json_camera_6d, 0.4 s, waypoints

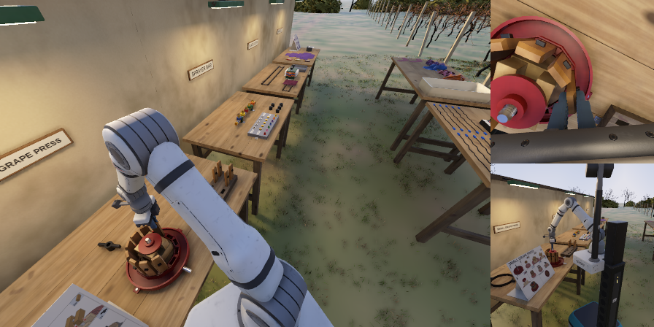R -379 251 769, 0 74 67, -14 -66 74, 11. Base. Camera 844, 0 -75 -67
{"arm": {"position": [-0.379, 0.251, 0.769], "rotation": [-0.991, 0.090, -0.101, -0.136, -0.662, 0.737], "gripper": 0.011}, "base": [0.000, 0.000, 0.000]}

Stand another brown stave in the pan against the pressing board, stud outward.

{"arm": {"position": [-0.379, 0.252, 0.770], "rotation": [-0.991, 0.090, -0.101, -0.135, -0.663, 0.736], "gripper": 0.026}, "base": [0.000, 0.000, -0.001]}
